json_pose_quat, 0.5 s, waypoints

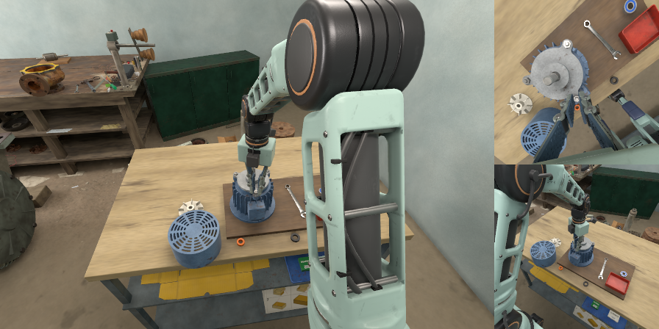R 508 38 177, -1 -2 -100, -39 -92 2, 12. Base. Head -7 40. Camera 4 125 710, 76 -9 -65, -11 -99 0
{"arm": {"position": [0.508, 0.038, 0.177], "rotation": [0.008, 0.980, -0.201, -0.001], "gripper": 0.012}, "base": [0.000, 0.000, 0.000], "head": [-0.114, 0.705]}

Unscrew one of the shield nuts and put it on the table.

{"arm": {"position": [0.508, 0.040, 0.176], "rotation": [0.005, 0.997, -0.082, -0.004], "gripper": 0.022}, "head": [-0.113, 0.704]}
